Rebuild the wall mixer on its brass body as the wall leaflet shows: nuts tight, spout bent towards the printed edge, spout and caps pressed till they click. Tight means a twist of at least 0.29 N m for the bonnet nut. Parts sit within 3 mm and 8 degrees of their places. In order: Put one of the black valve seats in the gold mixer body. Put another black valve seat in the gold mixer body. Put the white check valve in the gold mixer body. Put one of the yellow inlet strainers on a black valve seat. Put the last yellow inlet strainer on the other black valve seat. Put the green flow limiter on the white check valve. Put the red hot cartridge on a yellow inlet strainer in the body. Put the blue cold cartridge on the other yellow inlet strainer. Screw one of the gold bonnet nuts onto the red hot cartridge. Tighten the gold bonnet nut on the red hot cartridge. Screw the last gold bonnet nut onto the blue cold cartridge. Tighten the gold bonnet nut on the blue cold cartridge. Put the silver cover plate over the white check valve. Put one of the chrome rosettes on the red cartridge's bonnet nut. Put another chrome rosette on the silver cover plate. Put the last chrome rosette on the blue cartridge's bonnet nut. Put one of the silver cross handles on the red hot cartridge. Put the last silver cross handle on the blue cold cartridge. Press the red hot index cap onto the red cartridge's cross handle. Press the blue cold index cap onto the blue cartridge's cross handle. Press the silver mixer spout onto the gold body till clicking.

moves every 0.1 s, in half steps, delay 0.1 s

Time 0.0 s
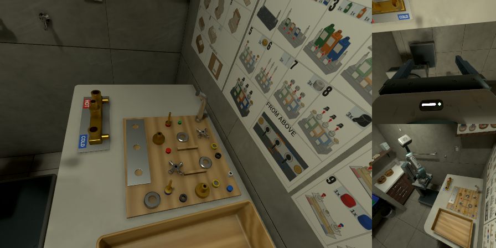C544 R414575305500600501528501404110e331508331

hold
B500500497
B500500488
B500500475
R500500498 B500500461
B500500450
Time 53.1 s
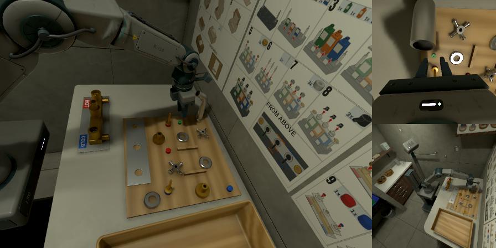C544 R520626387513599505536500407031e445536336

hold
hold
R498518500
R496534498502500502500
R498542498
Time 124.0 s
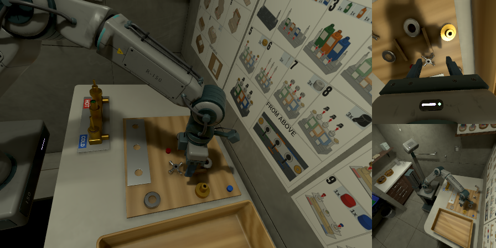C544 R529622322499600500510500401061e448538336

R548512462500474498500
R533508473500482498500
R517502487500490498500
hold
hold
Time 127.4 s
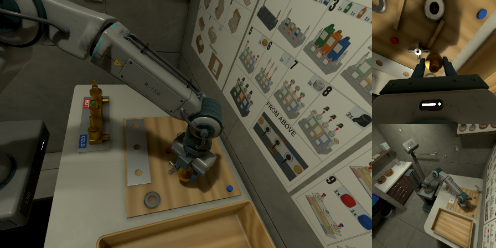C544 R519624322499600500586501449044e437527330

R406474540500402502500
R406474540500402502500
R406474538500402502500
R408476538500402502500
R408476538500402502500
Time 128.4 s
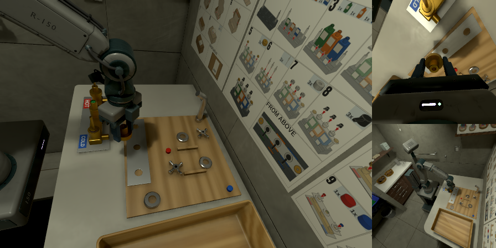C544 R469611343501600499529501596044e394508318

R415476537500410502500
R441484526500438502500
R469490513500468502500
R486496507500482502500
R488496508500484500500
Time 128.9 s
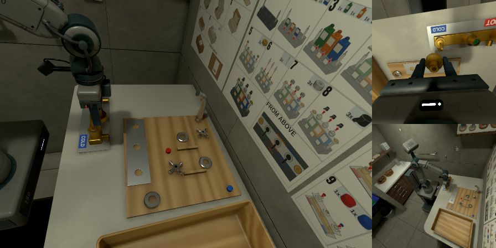C544 R453606350500600499473501596044e383507315

R484494507500486500500e490500488
R486494505500486500500e495500482
R486496505500484500500e499500476
R484496505500484500500e503500470
R482494507500480500500e505502462
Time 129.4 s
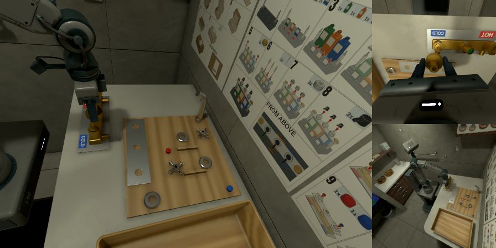C544 R449605351501600499459502591044e381507310

R480494509502478500500e510504456
R482496509502482502500e509504466
R490498504500490502500e507502484
hold
hold
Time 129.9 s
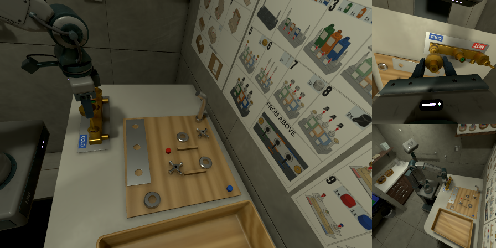C544 R446604353500600499447501585044e383508303

R500502500
R502512502
R502524504502500500500e516500505
R502532502e522500503
R500532500e518500507
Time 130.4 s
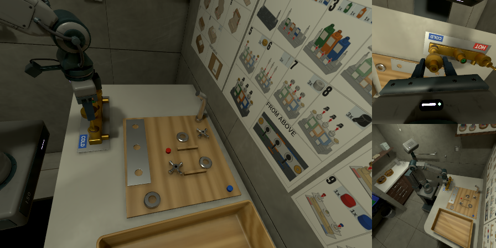C544 R446609353500600500447500585044e386508304

R500524500500500500500e512500508
R500516500e508502506
R500510500e506502504
R500508500e506500502
Re504500500
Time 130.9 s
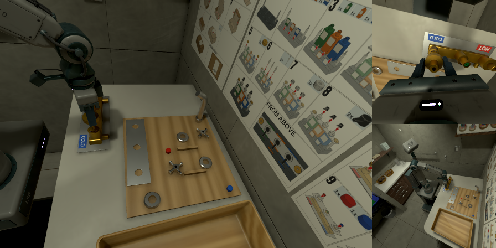C544 R446613353500600500447500585044e388508306

hold
hold
hold
R500516500e508500508
R500532500e517500515
R500538500e521502517
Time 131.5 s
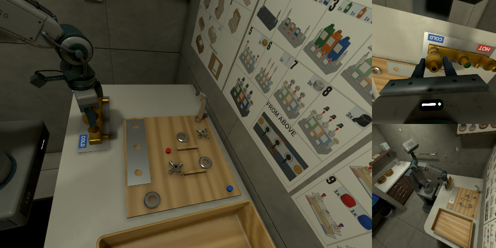C544 R446616353500600500447500585044e390508308

R500536500e521502515
R500530500e520502513
R500524500e516502511
R500516500e514502505
R500514500e518504497
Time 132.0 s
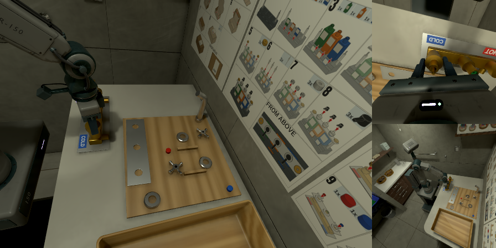C544 R446624353500600500447500585044e394508311

R500510500e516504495
Re508504498
hold
hold
R500506500500524502500e510504492
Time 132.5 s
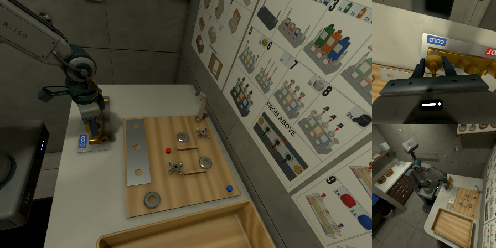C544 R446625353500600500447500585044e395508310

R500506502500552502500e517504485
R500506502500582500500e506502494
R498506500502606500500
R498504500500618500500
R498504502500620500500
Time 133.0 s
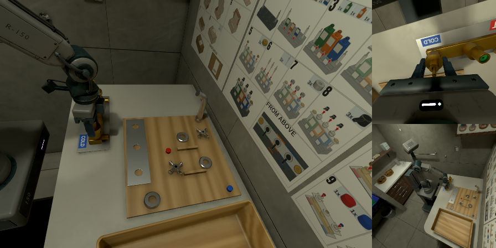C544 R446625353500600500519500598043e394508313

R498504502500622500500
R498504502500622500500
R498504502500620500500
R498504502500620500500
R498504502500622500500
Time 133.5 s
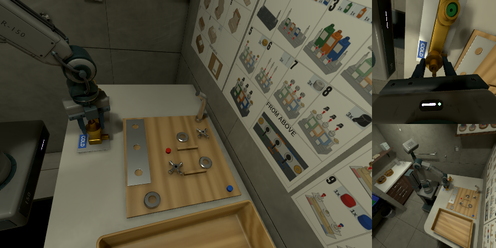C544 R446625353500600500592500539043e392508316

R498504502500622500500
R498504502500620500500
R498504502500620500500e504500502
R498504502500620500500
R498504502500620500500
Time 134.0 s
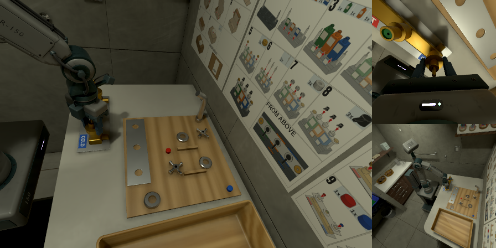C544 R446625353500600500577500437043e391508317

R500504502500622500500
R500504502500622500500e506502498
R500504502500620500500
R500504502500620500500
R500504500500622500500
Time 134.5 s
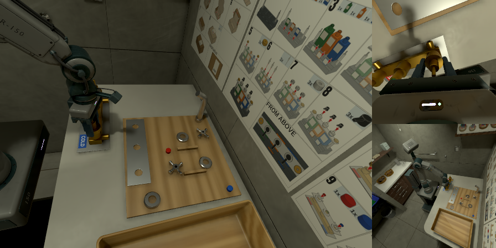C544 R446625353501600500480500402043e391508317

R500504500500622500500
R498504500500620500500
R498504500500620500500
R498504500500622500500
R498504500500622500500
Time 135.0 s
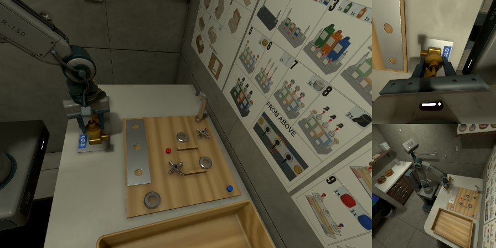C544 R446625353500600500402500483043e392508317

R498504500500620500500
R498504500500614500500
R498504500500580500500
R498504500500542500500
R498504500500524500500
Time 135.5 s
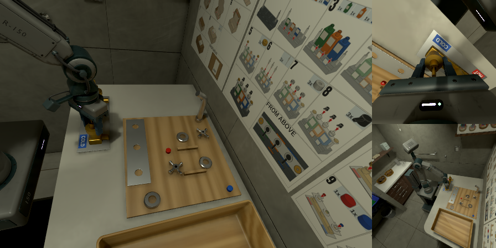C544 R446625353500600500418500557043e392508316

R498504500500520500500
R498504500500518500500
R498504500500518500500
R498504500500518500500
R498504500500518500500e498500508
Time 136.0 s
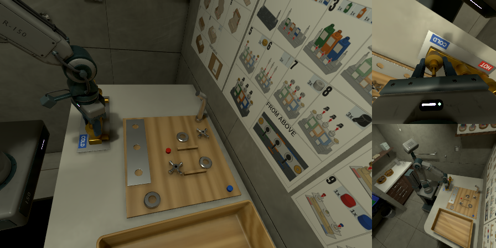C544 R446625353500600500429500570043e392508316

R498506500500514500500
R498504500500510500500
hold
hold
hold
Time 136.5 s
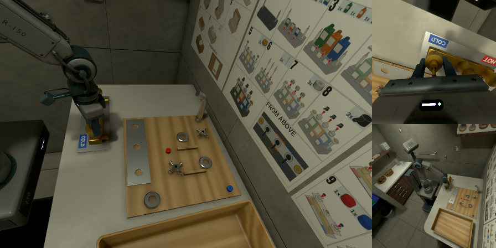C544 R446625353500600500435500576043e392508317

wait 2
R498502500500502500515
R498502500500498500500
R498500500500476500500
R500498500500450500500
R500498500500418500500
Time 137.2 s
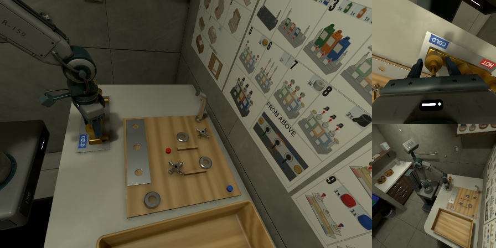C544 R446625353500600500419500558058e391508317

R500500500500394500500
R500500500500382500500
R500500500502380500500
R500500500502378500500
R500500500500378500500
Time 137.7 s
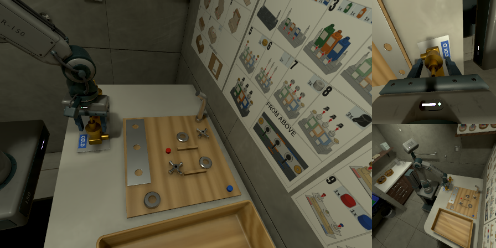C544 R446625353500600500406500466058e391508317

R500500500500380500500
R500500500500380500500e498500502
R500500498500380500500
R498500500500380500500
R500500498500380500500
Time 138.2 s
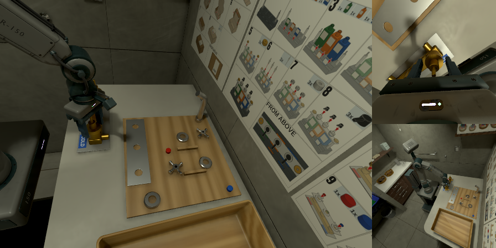C544 R446625353500600500487500401058e391508317

R500500500500378500500
R500500500500378500500e500500502
R500500500500380500500
R500500502500380500500
R500500500500380500500
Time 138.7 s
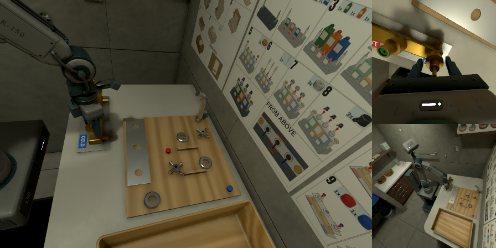C544 R446625353500600500582500443058e392508316

R500500498500380500500e496500504
R498498500500380498500
R500498502500378498500
R502500498500380500500
R500500498500380500500
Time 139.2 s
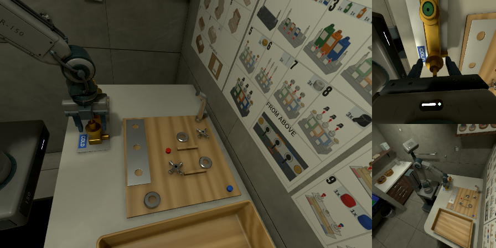C544 R446625353500600500588500547058e392508316

R500500500500380500500e502498498
R498500500500380500500
R500500500500378500500
R500500498500380500500
R500500500500384500500
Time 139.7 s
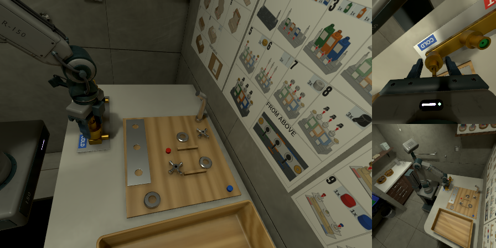C544 R446625353500600500498500600058e393508315

R502502500500404500500e534506449
R500500498500430500500e549512430
R500500500500462500500
hold
R500500502
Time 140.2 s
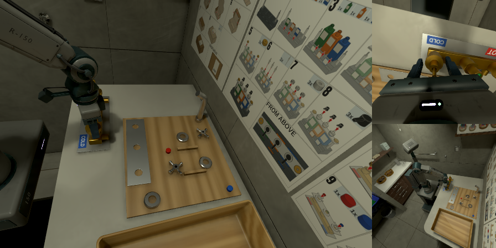C544 R446625353500600500447500585058e401510304

hold
R500500498502500500481
hold
R500500500500500500500
hold
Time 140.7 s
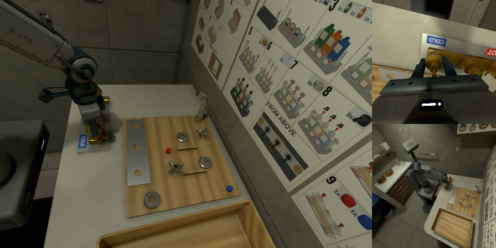C544 R446625353500600500447500585044e401510304

R500500500500504500494e504502496
R500502500500524500500e508504490
R500504500500550500500e508504492
R500504500500582500500
R498504500500606500500
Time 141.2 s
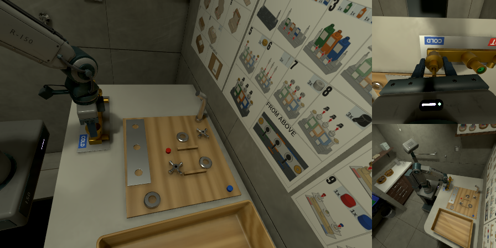C544 R446625353500600500478500598044e400510304

R498504500500618500500
R498504500500622500500
R498504500500622500500
R498504500500620500500
R498504500500620500500e498500512
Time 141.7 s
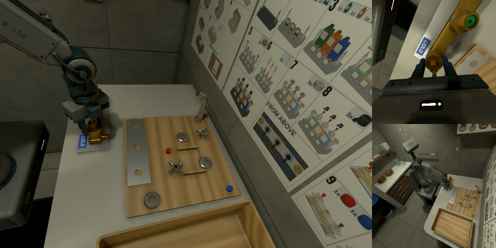C544 R446625353500600500575500566044e393508315

R498504500500620500500
R498504500500622500500
R498504500500622500500e502502504
R498504500500620500500
R498504500500620500500
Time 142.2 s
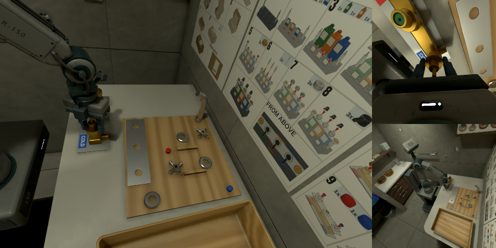C544 R446625353501600500593500464044e392508316

R498504500500622500500
R498504500500622500500
R498504500500620500500e500500502
R498504500500620500500
R498504500500620500500
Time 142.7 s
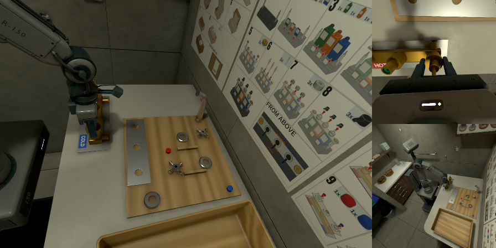C544 R446625353501600500501500400044e392508317

R498504500500622500500
R498504500500622500500
R498504500502622500500
R498504500500620500500
R498504500500620500500
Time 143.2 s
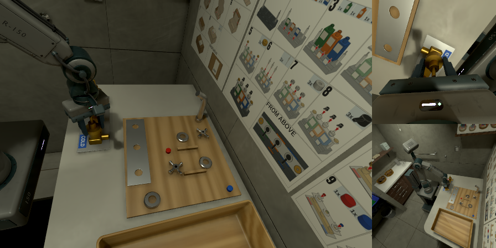C544 R446625353500600500418500443044e392508316

R498504502500620500500
R498504502500622500500
R498504502500622500500
R498504502500614500500
R498504500500580500500
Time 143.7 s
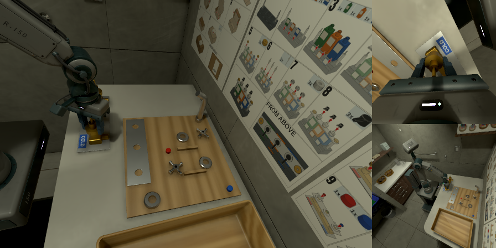C544 R446626353500600500411500545044e393508316

R498504500500544500500
R498504500500524500500
R498504500500518500500
R498504500500518500500
R498504500500520500500
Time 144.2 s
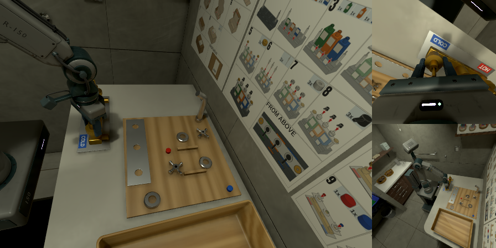C544 R446626353500600500426500567044e393508316

R498504500500520500500
R498506500500516500500e498500508
R498504500500512500500
R498504500500508500500
hold
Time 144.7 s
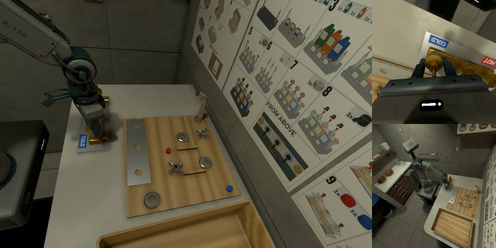C544 R446626353500600500435500576044e392508317

hold
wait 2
R498502500500500500514
R498500500500496500500
R500500500500476500500
R500498500500450500500
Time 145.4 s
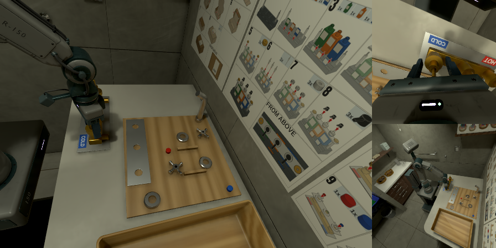C544 R446626353500600500433500574058e392508318

R500500500500418500500
R500500500500394500500
R500500500500382500500
R502500500500380500500
R500500500500380500500
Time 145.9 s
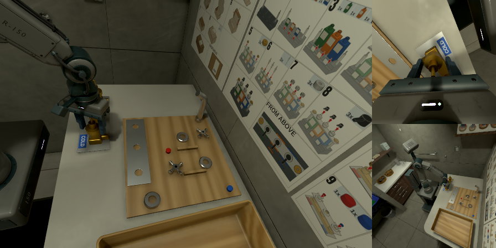C544 R446626353500600500400500498058e392508317

R500500500502380500500
R500500500502380500500
R500500500500378500500
R500500500500378500500e500500502
R500500500500380500500
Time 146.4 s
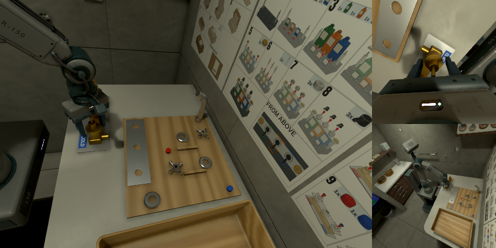C544 R446626353500600500466500406058e392508317

R500500500500380500500
R500500498500380500500
R500498498500380500500
R498498500500380500500e496500504
R500500500500378500500
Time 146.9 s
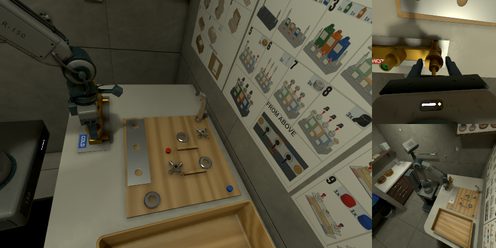C544 R446625353500600500559500420058e392508316

R500500500500378498500
R502500498500380498500
R500500500500380500500e502500498
R500500500500380500500
R500500502500380500500
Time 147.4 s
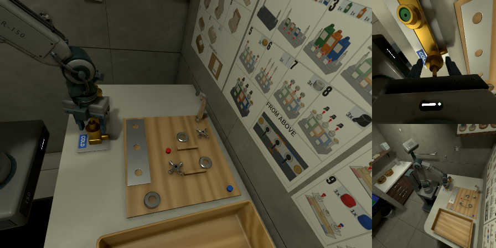C544 R446626353500600501599500517058e392508316

R498500500500380500500e504500496
R500500498500380500500
R500500500500378498500
R500500500500380500500
R500500498500380500500
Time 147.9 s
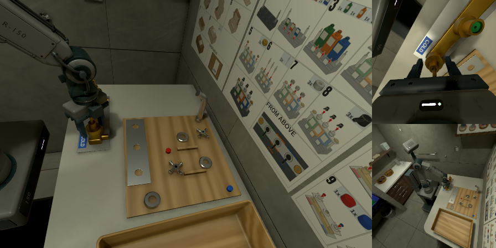C544 R446626353500600500530500595058e394508313

R500500500500384500500e553514426
R500500500500404500500e565522412
R502502500500430500500e561526424
R502502500500462500500
hold
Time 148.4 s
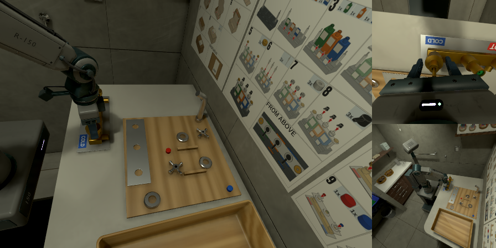C544 R446626353500600500447500585058e407513296

hold
hold
R500500498500502500481
hold
hold
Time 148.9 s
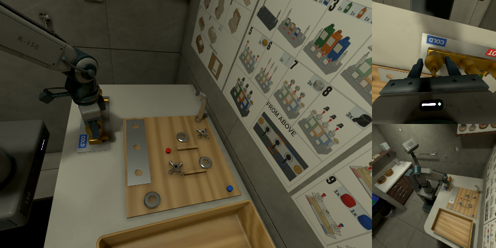C544 R446626353500600500447500585045e408513296

hold
R498500500500512500493
R498502500500536500504
R498504500500566500500
R498504500500596500500e453480564
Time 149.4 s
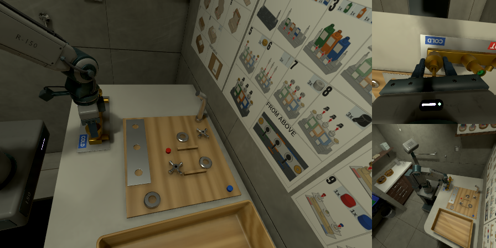C544 R446626353500600500469500595045e404511300

R498502500500614500500
R498502500500620500500
R498502500500620500500
R498502500500620500500
R498502500500620500500
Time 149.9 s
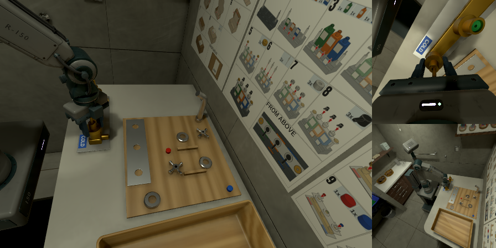C544 R446626353500600500568500573045e394508313

R498502500500620500500
R498502500500620500500
R498502500500620500500e496500510
R498502500500620500500
R498502500500620500500
